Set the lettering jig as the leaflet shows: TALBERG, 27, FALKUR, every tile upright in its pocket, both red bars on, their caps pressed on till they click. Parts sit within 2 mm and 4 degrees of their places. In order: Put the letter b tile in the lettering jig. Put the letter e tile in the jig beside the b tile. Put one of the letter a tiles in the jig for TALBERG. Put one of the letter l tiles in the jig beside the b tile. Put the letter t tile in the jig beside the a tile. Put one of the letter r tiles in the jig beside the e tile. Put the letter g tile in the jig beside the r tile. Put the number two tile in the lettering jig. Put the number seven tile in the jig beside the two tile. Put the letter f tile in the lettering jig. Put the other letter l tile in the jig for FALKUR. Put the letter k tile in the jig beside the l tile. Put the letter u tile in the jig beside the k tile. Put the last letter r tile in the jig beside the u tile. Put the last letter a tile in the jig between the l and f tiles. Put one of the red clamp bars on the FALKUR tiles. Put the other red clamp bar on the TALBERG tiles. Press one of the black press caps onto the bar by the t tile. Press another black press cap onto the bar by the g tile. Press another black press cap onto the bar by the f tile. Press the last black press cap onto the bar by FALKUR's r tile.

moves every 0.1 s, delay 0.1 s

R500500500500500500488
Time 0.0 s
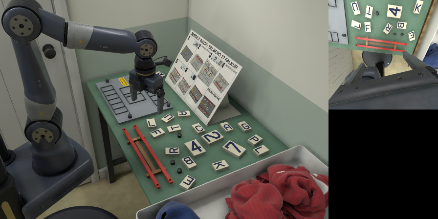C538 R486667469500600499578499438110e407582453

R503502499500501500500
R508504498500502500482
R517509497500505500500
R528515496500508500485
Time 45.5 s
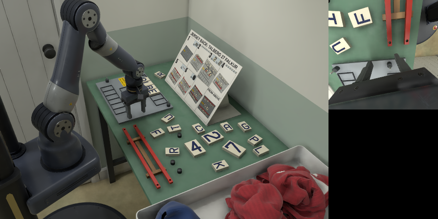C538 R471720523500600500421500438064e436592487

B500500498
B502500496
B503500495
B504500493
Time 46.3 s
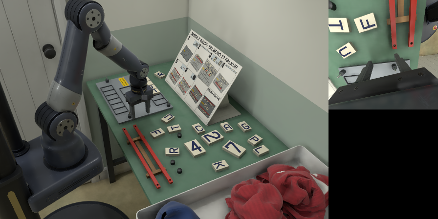C538 R475719522500600500419500441064e439592488

B507500487
B507500486
B508500485
B509500484
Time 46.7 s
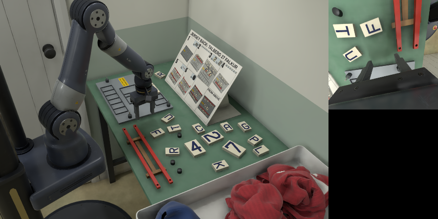C538 R480719521500600500417500444064e443592488

B509500484
B509500483
B509500483
B510500482
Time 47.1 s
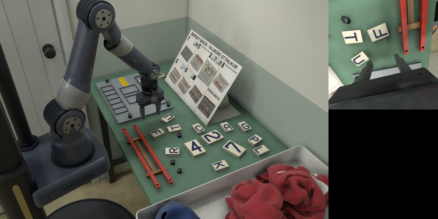C538 R486719520500600500414500449064e448592489

B510500483
B510500483
B509500483
B509500483
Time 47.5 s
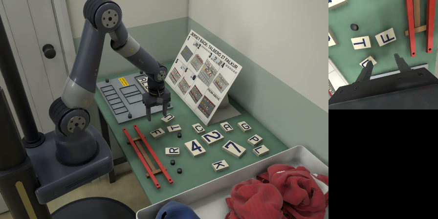C538 R493719518500600500412500453064e453592489

B509500483
B509500484
B508500485
B508500486
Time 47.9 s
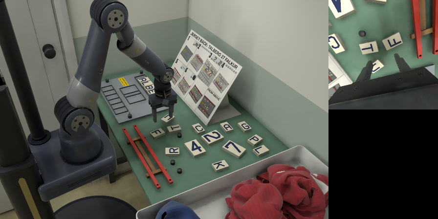C538 R500719516500600500409500458064e458592489

B507500486
B507500487
B506500489
B506500490
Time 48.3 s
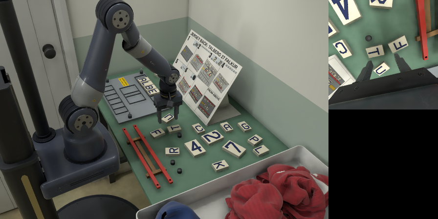C538 R505719514500600500408500462064e462592488

B505500491
B504500492
B503500494
B502500496
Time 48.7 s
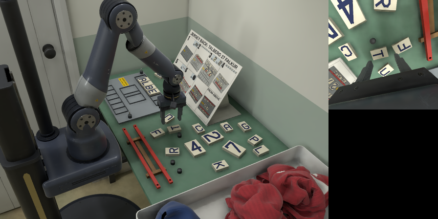C538 R508719512500600500407500464064e465592488

B502500497
hold
hold
hold
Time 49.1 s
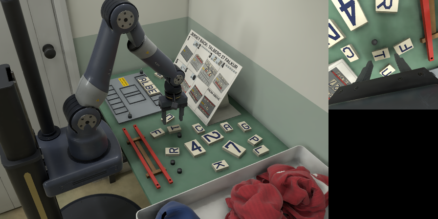C538 R509719512500600500406500465064e466592488

hold
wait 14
R501504499
R503510499500501500500
R504515499500502500500
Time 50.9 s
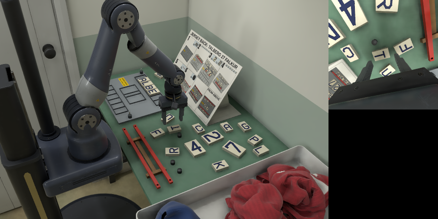C538 R509720511500600500406500465064e466592488

R504517499
R503515499
R501511499
R500508500
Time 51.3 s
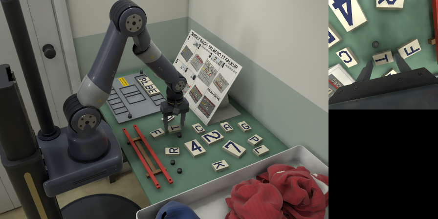C538 R511727511500600500406500467064e472596491

R499504500500501500484
hold
R500500499
hold
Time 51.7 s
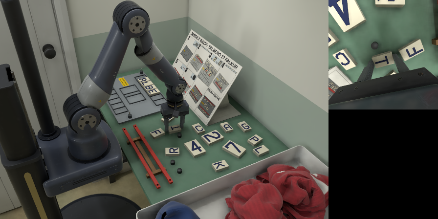C538 R511729511500600500405500468056e474597492

R500499499
R500493499
R499486500500499500490
R497474504500496500500
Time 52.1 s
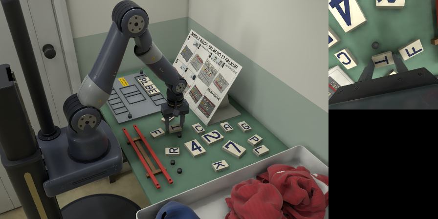C538 R511727511500600500405500467055e473597491

R496466509500491500500
R492469517500483500500
R488478526500476500500
R485489534500468500500
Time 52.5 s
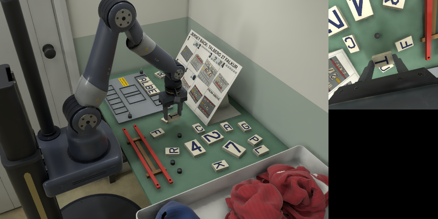C538 R509715517500600500414500450055e464591489

R483496540501463500500
R483499542501462500500
R482500542500461500500
R482500541500460501500
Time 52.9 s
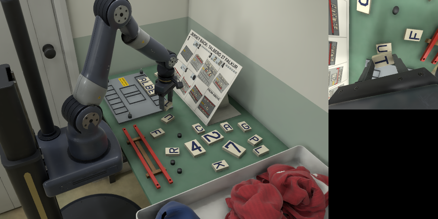C538 R501713535501600500454500411055e459591495

R482500541501461501500
R482500541501461500500
R482499543501460500500
R483499542501461500500
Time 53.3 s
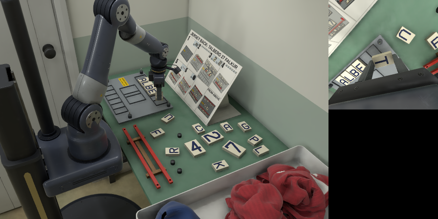C538 R493713554501600500513500401055e457594505

R482499542501461500500
R482499541500461500500
R482499541500460500500
R483500541501461500500
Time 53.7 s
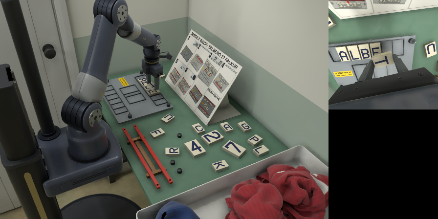C538 R485713573501600500567499426055e454599515

R482500541501461501500
R482499542501460500500
R483499541501461500500
R482499542500460500500
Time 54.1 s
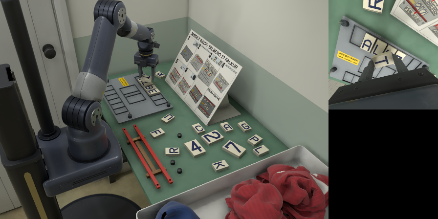C538 R477713591500600500597500478055e451606525

R483499541500461500500
R485499535501466500500
R487499529501472500500
R491502520501481500500
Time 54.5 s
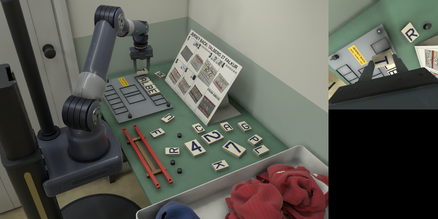C538 R470713608500600500595500532055e448615535

R495505512501488500500
R498506504
R499506500
R500503499500500500500
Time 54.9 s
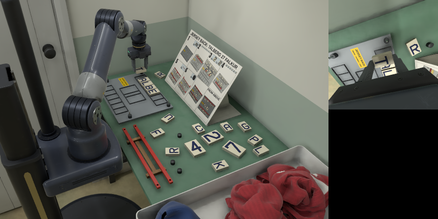C538 R468716613500600500589500546055e447620539

hold
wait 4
R500499498
hold
hold
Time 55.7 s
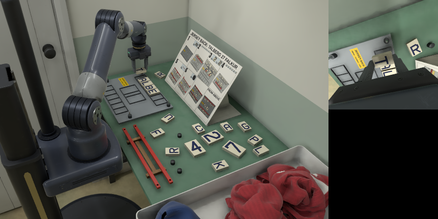C538 R468716613500600500589500546055e447620540

hold
R500502499
R501506499
R502509499500501500500
R502510499
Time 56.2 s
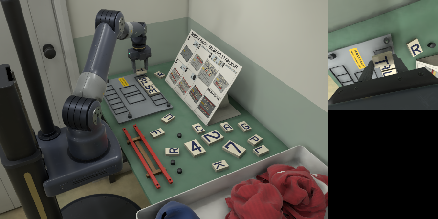C538 R468718613500600500589500546055e447621540

R501507499
R500503499
hold
hold
